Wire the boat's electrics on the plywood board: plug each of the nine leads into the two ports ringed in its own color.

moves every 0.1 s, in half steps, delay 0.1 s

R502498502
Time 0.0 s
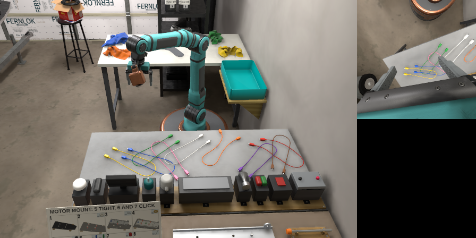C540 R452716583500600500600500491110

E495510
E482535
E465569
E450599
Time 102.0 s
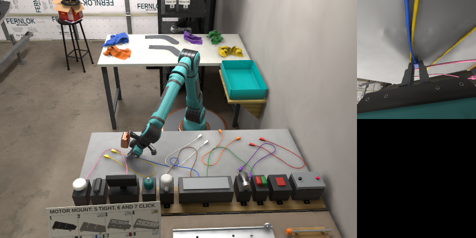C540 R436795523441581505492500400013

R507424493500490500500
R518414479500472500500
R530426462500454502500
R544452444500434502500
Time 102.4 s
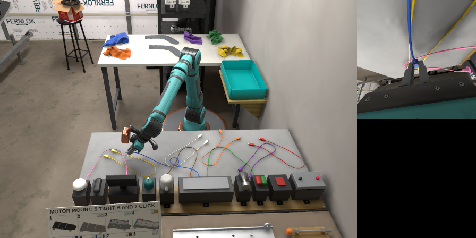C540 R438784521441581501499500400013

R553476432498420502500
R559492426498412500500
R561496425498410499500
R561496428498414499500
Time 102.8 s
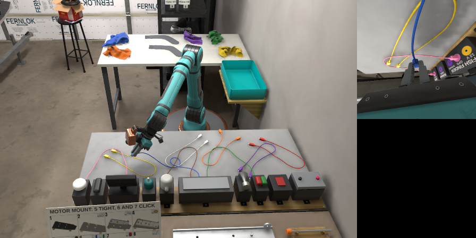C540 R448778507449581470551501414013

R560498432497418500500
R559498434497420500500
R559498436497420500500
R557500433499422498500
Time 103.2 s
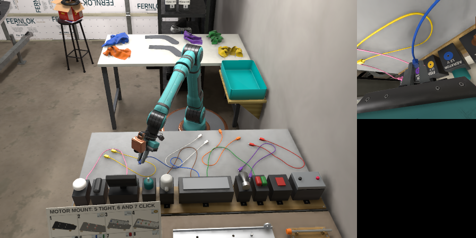C540 R459778494471580448588501452013

R557500429499424498500
R549508432497434499500
R536524444498454498500
R523536462498474498500
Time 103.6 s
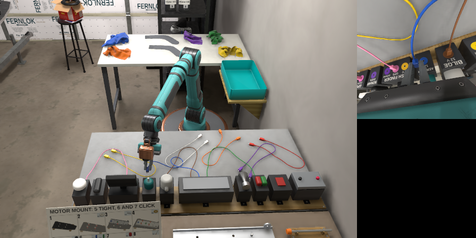C540 R468779483494580441600501492013

R512538480500488498500
R506528492
hold
R502502502
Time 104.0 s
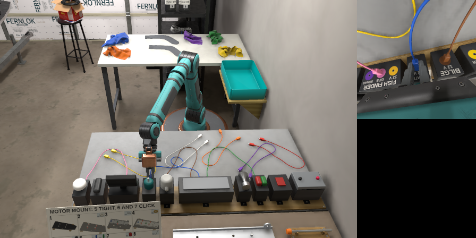C540 R470786477502580440600500504013

hold
hold
R500500498
R498500494
R498500488
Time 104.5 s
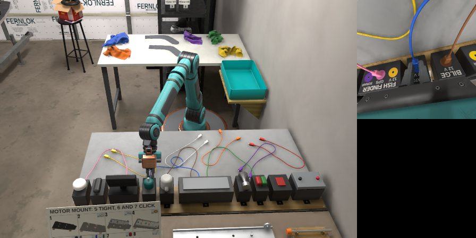C540 R470786476502580440600500504013

R501498486
R503498484
R503498484
R503498482
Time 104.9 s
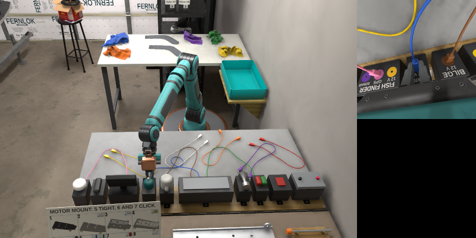C540 R470787474502580440600500504013

R503498482
R503498484
R503498486
R502498490
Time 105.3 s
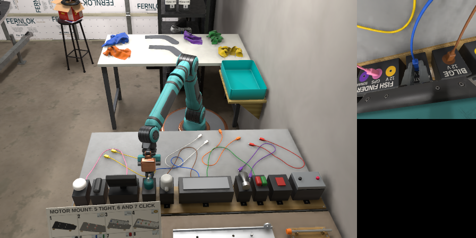C540 R470787473503581441600500504013

R502498494
R502498498
R502498502
R502498502
hold
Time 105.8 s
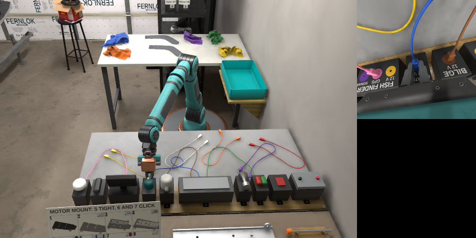C540 R470787473502580440600500504013

hold
R502496502
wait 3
R502496502500500500519
hold
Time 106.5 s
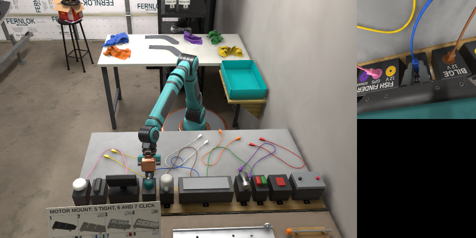C540 R470787473502580440600500504025

hold
R504498502
R504492502
R502476502
R498460510500502502500
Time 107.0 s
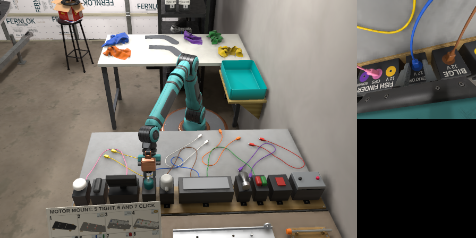C540 R470786473502580440600500504032

R491452528500510502500
R476458555500524500500
R453474589500544500500
R431488616500564500500
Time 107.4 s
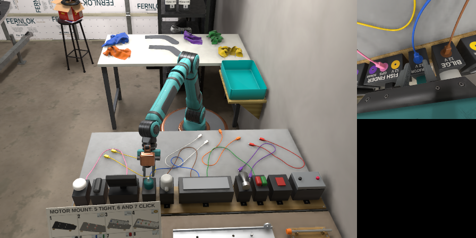C540 R467779479496580440600500494032

R416496634502578500500
R409498637502584500500
R407498631503588501500
R408500621503590501500
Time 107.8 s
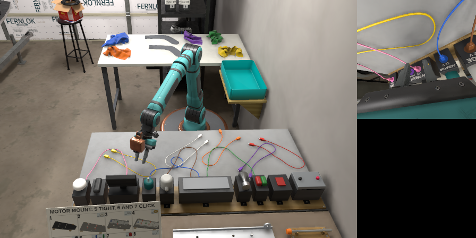C540 R451778503470581450585499447032

R409498600503592500500
R408498581504594499500
R409498556503596500500
R413498537503596499500
